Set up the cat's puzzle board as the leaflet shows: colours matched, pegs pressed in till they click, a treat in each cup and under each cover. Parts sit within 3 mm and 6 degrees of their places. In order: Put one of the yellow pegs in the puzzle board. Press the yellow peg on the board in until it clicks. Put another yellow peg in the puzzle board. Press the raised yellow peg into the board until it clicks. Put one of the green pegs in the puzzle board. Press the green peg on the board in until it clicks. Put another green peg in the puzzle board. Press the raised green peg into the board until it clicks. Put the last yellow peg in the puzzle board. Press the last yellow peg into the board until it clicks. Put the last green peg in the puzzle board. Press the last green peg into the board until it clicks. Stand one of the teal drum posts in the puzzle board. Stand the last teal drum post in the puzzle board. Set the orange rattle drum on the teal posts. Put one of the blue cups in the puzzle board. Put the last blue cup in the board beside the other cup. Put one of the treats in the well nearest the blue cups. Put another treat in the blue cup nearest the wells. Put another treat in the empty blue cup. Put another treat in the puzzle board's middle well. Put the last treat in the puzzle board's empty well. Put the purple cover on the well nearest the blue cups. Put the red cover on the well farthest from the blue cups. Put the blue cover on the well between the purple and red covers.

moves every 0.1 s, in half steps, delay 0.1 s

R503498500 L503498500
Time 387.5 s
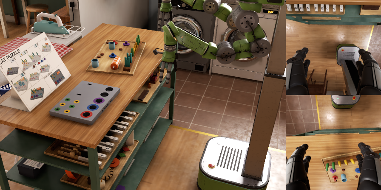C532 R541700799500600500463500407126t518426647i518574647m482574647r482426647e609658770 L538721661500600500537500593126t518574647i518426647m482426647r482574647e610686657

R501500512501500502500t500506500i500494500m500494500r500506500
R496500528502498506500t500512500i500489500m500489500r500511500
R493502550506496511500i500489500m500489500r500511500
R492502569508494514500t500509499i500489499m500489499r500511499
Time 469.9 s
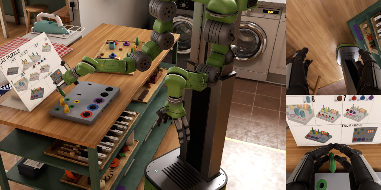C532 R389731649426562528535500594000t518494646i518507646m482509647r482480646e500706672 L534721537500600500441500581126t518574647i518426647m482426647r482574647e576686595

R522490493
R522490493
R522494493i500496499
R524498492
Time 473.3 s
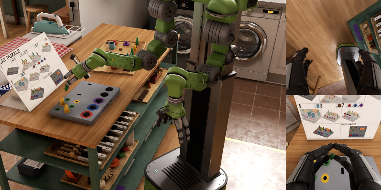C532 R404719643427564524532500595000t518493645i518507646m482509646r482481646e507704673 L534721536500600500441500581126t518574647i518426647m482426647r482574647e576686595

R519482463495472481500i500508501m500504500r500505500
R516488455496470478500t500498501i500503501
R511494452495468476500r500503500
R507500450497468477500t500501500i500499500r500503500
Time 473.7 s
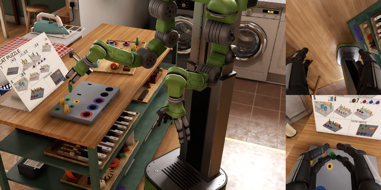C532 R408716635433574509513500599017t518483646i518517647m482515647r482485647e506701672 L534721537500600500441500581126t518574647i518426647m482426647r482574647e576686595

R505508454499470478500t500501500
R501512459498474481500t500501500
R499520466499478486500i500499500
R498526474500484490500t500501500m500498500r500501499
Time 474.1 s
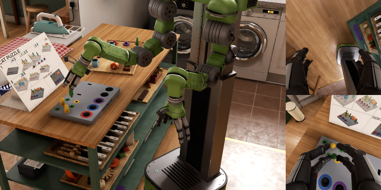C532 R409718624445584495491500600015t518484647i518516647m482516647r482487647e500697669 L534721536500600500441500581126t518574647i518426647m482426647r482574647e576686595

R499524486498490494500
R499518496t500501500i500499499m500497499
R500510500m500497499
R501502502500500500500m500497499r500501499
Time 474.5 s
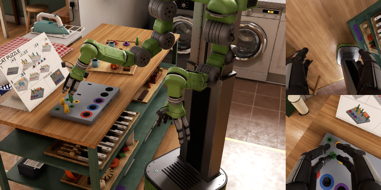C532 R409723620450586490483502599013t518485647i518515647m482516647r482487647e498697668 L534721536500600500441500581126t518574647i518426647m482426647r482574647e576686595

hold
Rm500497499
hold
hold
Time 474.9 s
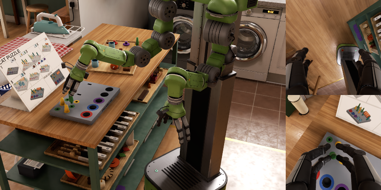C532 R409724620451586490483502599012t518486647i518514646m482515647r482486646e498697668 L534721537500600500441500581126t518574647i518426647m482426647r482574647e576686595

R504504495500500503500
R507508490499500506500m500497499
R507506492499500506500
R503502498
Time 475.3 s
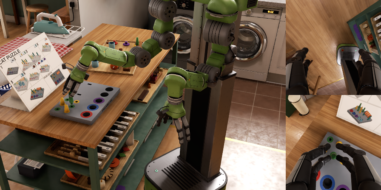C532 R409725619449585490483501599012t518486647i518514646m482514647r482486646e499698668 L534721537500600500441500581126t518574647i518426647m482426647r482574647e576686595

Rr500502500
hold
hold
hold
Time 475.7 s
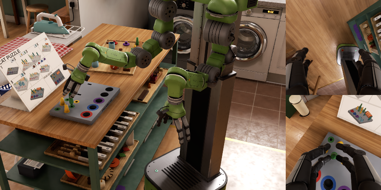C532 R409725618448585490483501599012t518486647i518514646m482514646r482485647e500699668 L534721536500600500441500581126t518574647i518426647m482426647r482574647e576686595

R502500503498500501500
R504504505
R502508503500500503500
R501508502m500497500r500503499
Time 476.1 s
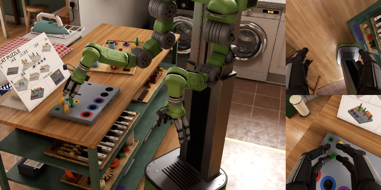C532 R409726619448585490483502599012t518486647i518514646m482514646r482485647e500699668 L534721536500600500441500581126t518574647i518426647m482426647r482574647e576686595

R501508502
R501510502
R501512502
R501510502
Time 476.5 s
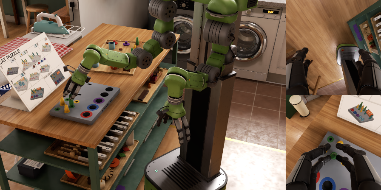C532 R409728619447584490483501599012t518486647i518514646m482514647r482485647e501700669 L534721536500600500441500581126t518574647i518426647m482426647r482574647e576686595

R501510502m500498499
R501512502r500503499
hold
Rm500498499
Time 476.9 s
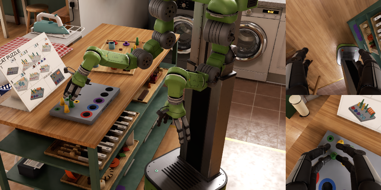C532 R409730619447584490483502599012t518486647i518514646m482513647r482486647e501701669 L534721537500600500441500581126t518574647i518426647m482426647r482574647e576686595

R501498502m500501500r500499500
hold
hold
R501492502m500501500
R501488502
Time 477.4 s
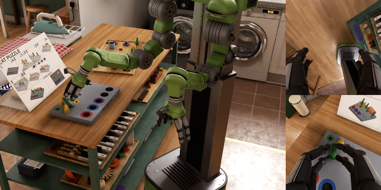C532 R409730619447584490483502599012t518486647i518514646m482513646r482487646e501701669 L534721537500600500441500581126t518574647i518426647m482426647r482574647e576686595

R501486502
R501486502
R501490502
hold
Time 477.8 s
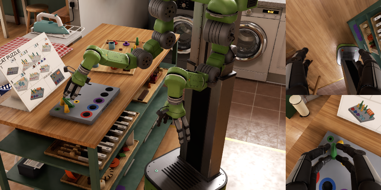C532 R409728619447584490483502599012t518486647i518514646m482513646r482487646e501701669 L534721536500600500441500581126t518574647i518426647m482426647r482574647e576686595

hold
R493498500503504490500t500497500i500503500m500504500r500496500
R483498500505508481500t500491500i500509500m500509500r500491500
R476500498506506475500m500509500r500491500
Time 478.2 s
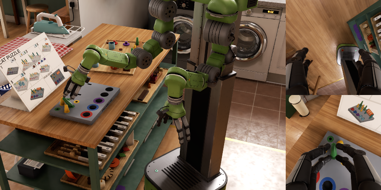C532 R409728619449585491484501599013t518485647i518515646m482514646r482486646e499699668 L534721537500600500441500581126t518574647i518426647m482426647r482574647e576686595

R476506498505502474500
R476508498502500473500
R479510499502500476500
R486514501501500484500
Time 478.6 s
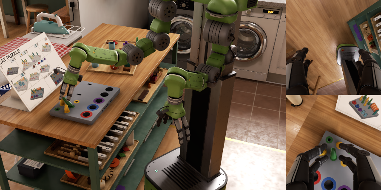C532 R404729618465594495487500599030t518477647i518523646m482523646r482478646e488691662 L534721536500600500441500581126t518574647i518426647m482426647r482574647e576686595

R491516502501500492500
R497516500
R500512500
R501508502
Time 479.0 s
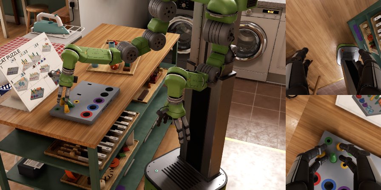C532 R401733618473596496487500599030t518477647i518523646m482523646r482477646e482688660 L534721537500600500441500581126t518574647i518426647m482426647r482574647e576686595

hold
hold
hold
R501500502t500505500i500496500m500496500r500504500
R500500500500500503500
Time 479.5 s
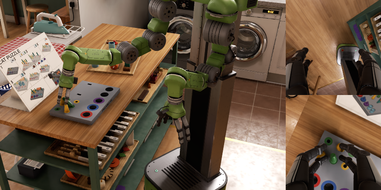C532 R401734618473596496487500599030t518477647i518523646m482523646r482477646e482688661 L534721537500600500441500581126t518574647i518426647m482426647r482574647e576686595

Rt500505500m500496500r500504500
R501500502t500505500i500496500m500496500r500504500
Rt500505500i500496500m500496500r500504500
Rt500505500i500496500m500496500r500504500
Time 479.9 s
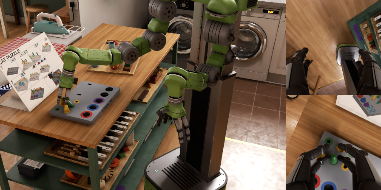C532 R401734618472596496487500599019t518484647i518518646m482518646r482482646e483689661 L534721537500600500441500581126t518574647i518426647m482426647r482574647e576686595

Rt500505500i500496500m500496500r500504500
Rt500505500i500496500m500496500r500504500
Rt500505500i500496500m500501500r500499500
Rt500505500i500496500m500501500r500499500
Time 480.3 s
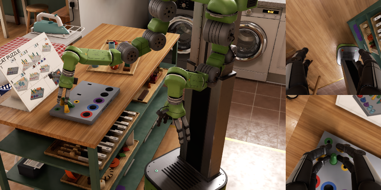C532 R401734618472596496487500599006t518491647i518513646m482516647r482484647e483689661 L534721537500600500441500581126t518574647i518426647m482426647r482574647e576686595

R501496502t500505500i500496501
R498492501i500496500
R496488501i500495500
R496486501i500494500
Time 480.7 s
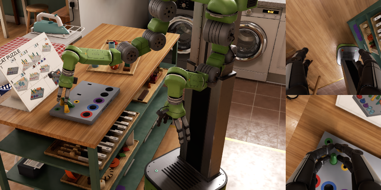C532 R400733618472596496487500599000t518495647i518510647m482517647r482483647e482688661 L534721537500600500441500581126t518574647i518426647m482426647r482574647e576686595

R496490501i500497500m500499500r500501500
R498494501t500509496i500488494m500487495r500513495
Rt500505498i500495497m500493498r500507498
hold
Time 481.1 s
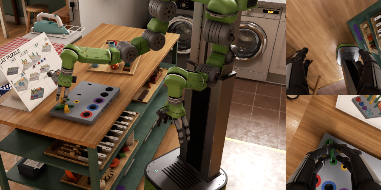C532 R400732618472596496487500599000t518496647i518507647m482511645r482489645e481687660 L534721536500600500441500581126t518574647i518426647m482426647r482574647e576686595

Ri500495498
hold
hold
Rt500503498
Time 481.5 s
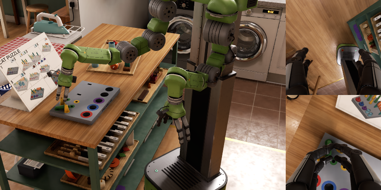C532 R400732618472596496487500599000t518496647i518508647m482509645r482491645e481687660 L534721537500600500441500581126t518574647i518426647m482426647r482574647e576686595

Ri500495498
hold
hold
R498494497500498497500t500503499i500496498
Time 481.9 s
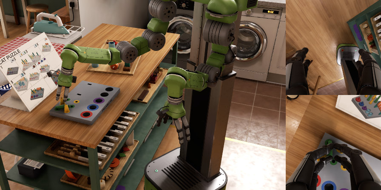C532 R400732618472596496487500599000t518496646i518508647m482509645r482491645e481687660 L534721537500600500441500581126t518574647i518426647m482426647r482574647e576686595

R492490493501496494500t500496500i500502499m500505501r500495501
R484488489503494490500t500485501i500512500m500511502r500488502
R480490487503492488500t500479500i500518500m500515502r500485502
R478492484503490488500r500488501
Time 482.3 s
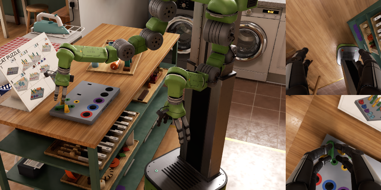C532 R397731616477597497484499599010t518487647i518513646m482515646r482484646e478683658 L534721537500600500441500581126t518574647i518426647m482426647r482574647e576686595

R479498486502490489500
R482500486500492490500
R487500490501492492500i500501500
R491500494501494494500
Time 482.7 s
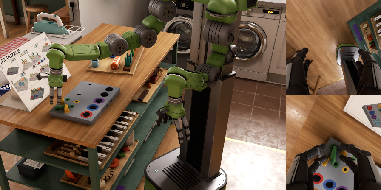C532 R393731612486599497478500597036t518474646i518526647m482525647r482475647e469674654 L534721536500600500441500581126t518574647i518426647m482426647r482574647e576686595

hold
R500498500
hold
hold
hold
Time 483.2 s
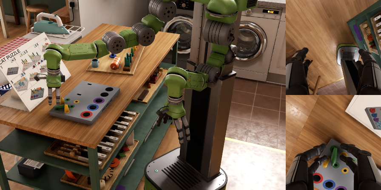C532 R392731612488599497476500597036t518474646i518526647m482525647r482475647e466670653 L534721537500600500441500581126t518574647i518426647m482426647r482574647e576686595

R503512500500498500500
R503526500500496500500
R503532500
R501532502
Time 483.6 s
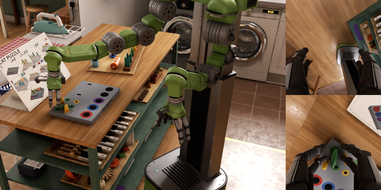C532 R392735611488599497474500597036t518474646i518526647m482525647r482475647e466671653 L534721537500600500441500581126t518574647i518426647m482426647r482574647e576686595

R502528503
R502524503
R502518503
R501512502
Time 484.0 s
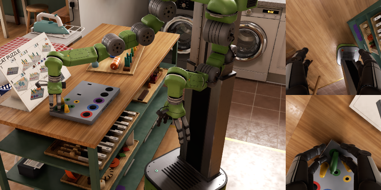C532 R392741611488599497474500597036t518474646i518526647m482525647r482475647e466673653 L534721537500600500441500581126t518574647i518426647m482426647r482574647e576686595

R503508500
Rm500501500
R504504502r500499500
hold
Rt500501500
hold
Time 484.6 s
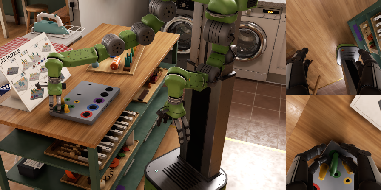C532 R392742611488599497474500597035t518475646i518526647m482525646r482475646e466674653 L534721537500600500441500581126t518574647i518426647m482426647r482574647e576686595

Rt500502500i500497500m500498500r500501500
Rt500505500i500495500m500496500r500504500
hold
Rt500505500i500495500m500496500
Rt500505500i500495500m500496500r500504500
Ri500495500m500496500
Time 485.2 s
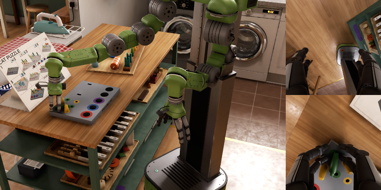C532 R392742611488599497474500597024t518480646i518521647m482523646r482478646e466674653 L534721537500600500441500581126t518574647i518426647m482426647r482574647e576686595

Rt500504500i500495500m500496500r500504500
Rt500504500i500495500m500496500r500504500
Rt500504500i500495500m500496500
Rt500504500i500495500m500496500r500504500
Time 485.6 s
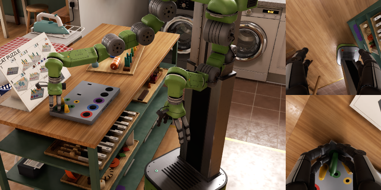C532 R392742612488599497474500597013t518485646i518515647m482520646r482482646e466674653 L534721537500600500441500581126t518574647i518426647m482426647r482574647e576686595

Rt500504500i500495500m500496500
Rt500504500i500495500m500496500r500504500
Rt500504500i500495500m500496500r500499500
Rt500504500i500495500m500496500
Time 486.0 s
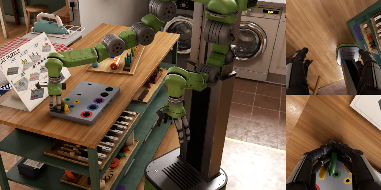C532 R392742611488599497474500597003t518490646i518509647m482517646r482485646e466674653 L534721537500600500441500581126t518574647i518426647m482426647r482574647e576686595

Rt500504500i500495500m500496500
Rt500504501r500499501
Rt500503500m500496501r500499501
Rm500496500
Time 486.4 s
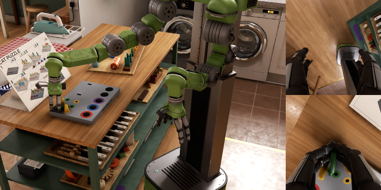C532 R392742612488599497474500597000t518493648i518507648m482515646r482483646e466674653 L534721537500600500441500581126t518574647i518426647m482426647r482574647e576686595

Rt500504498i500494497m500497499r500503499
Rt500505497i500492496m500495498r500505498
Rt500506497i500491496r500506498
Rt500505498r500505499
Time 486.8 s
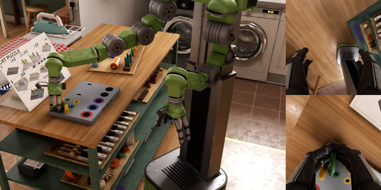C532 R392742611488599497474500597000t518494647i518506647m482513646r482484646e465674653 L534721537500600500441500581126t518574647i518426647m482426647r482574647e576686595

Ri500492497
hold
hold
Ri500493497
Rt500504498
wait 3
Rt500504498i500494497
hold
Rt500503498
hold
hold
R504500502i500495498
R504494502
R504488502t500503498
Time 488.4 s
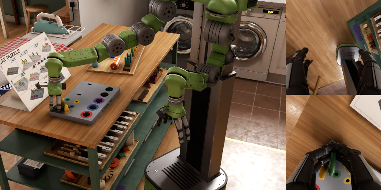C532 R392742611488599497474500597000t518494647i518506647m482514646r482484646e466674653 L534721537500600500441500581126t518574647i518426647m482426647r482574647e576686595

R501480502
R501474502
R501468502
R504464502
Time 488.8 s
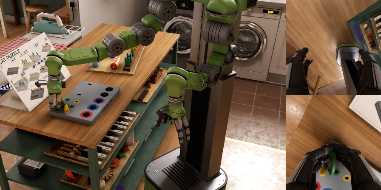C532 R392738611488599497474500597000t518493646i518506647m482514646r482484646e466673653 L534721537500600500441500581126t518574647i518426647m482426647r482574647e576686595

R504458502
R501456502i500496498
R501460502
R501474502t500503499
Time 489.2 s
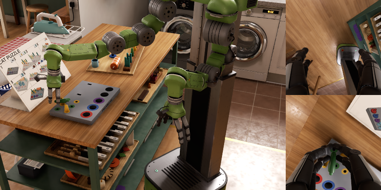C532 R392731611488599497474500597000t518493646i518506647m482514646r482484646e466671653 L534721537500600500441500581126t518574647i518426647m482426647r482574647e576686595

R504490502
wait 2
Rt500502498
hold
R502494503
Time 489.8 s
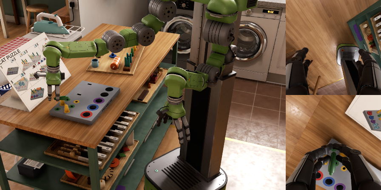C532 R392727611488599497474500597000t518493646i518506647m482514646r482484646e466669653 L534721537500600500441500581126t518574647i518426647m482426647r482574647e576686595

R504480509498502501500
R506468521496506505500t500503499
R506468538497512512500
R507478555498518517500
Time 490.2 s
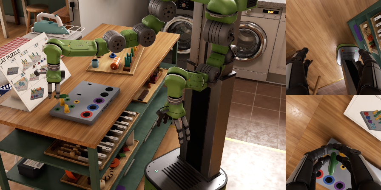C532 R392724613486599496476501597000t518493645i518506646m482514646r482484646e467670654 L534721536500600500441500581126t518574647i518426647m482426647r482574647e576686595

R501490567497524520500
R496498574497528522500
R490504576498528524500
R487508575501528524500
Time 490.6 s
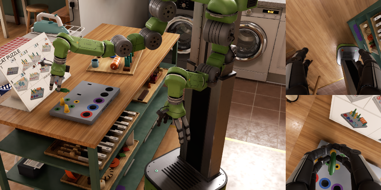C532 R392721626471596497491501600000t518493646i518506646m482514646r482484646e476680662 L534721537500600500441500581126t518574647i518426647m482426647r482574647e576686595

R486508578503528523500
R488510580504528525500
R492510582504528525500i500497498
R496512584505526524500
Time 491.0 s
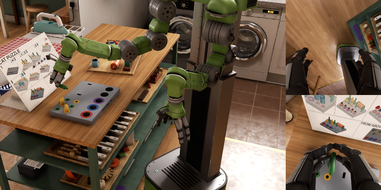C532 R388723642455589505512501599000t518493646i518506646m482514646r482484646e483690669 L534721537500600500441500581126t518574647i518426647m482426647r482574647e576686595

R499512578507524522500
R503514570507522520500t500502499
R505516556505518516500
R507516545504514512500
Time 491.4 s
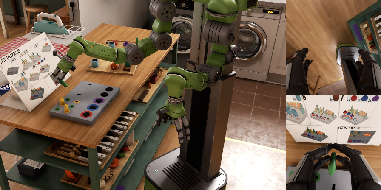C532 R387725659444581517529500596000t518493646i518506646m482514646r482484646e491698675 L534721537500600500441500581126t518574647i518426647m482426647r482574647e576686595

R506516528503508508500
R504512515502504503500
R502508506501502502500
hold
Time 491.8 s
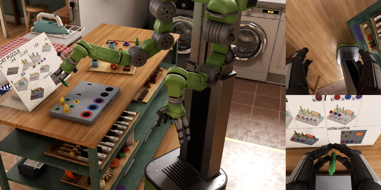C532 R388729666440577523536500593000t518493646i518506646m482514646r482484646e495702677 L534721537500600500441500581126t518574647i518426647m482426647r482574647e576686595

hold
hold
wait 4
R503500500
R501514502
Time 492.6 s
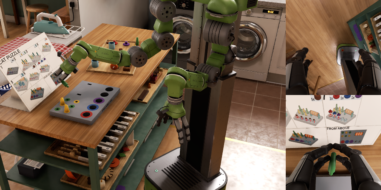C532 R388729666440577523536500593000t518493646i518506646m482514646r482484646e495702677 L534721537500600500441500581126t518574647i518426647m482426647r482574647e576686595

R501528502
R501534502
R501528502
R501520502
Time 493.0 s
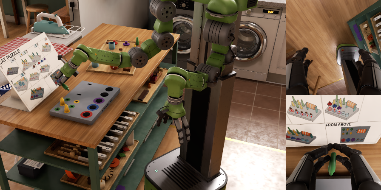C532 R388735666440577523536500593000t518493646i518506646m482514646r482484646e496703678 L534721537500600500441500581126t518574647i518426647m482426647r482574647e576686595

R503512500
R509504498
R515498496
R516488495
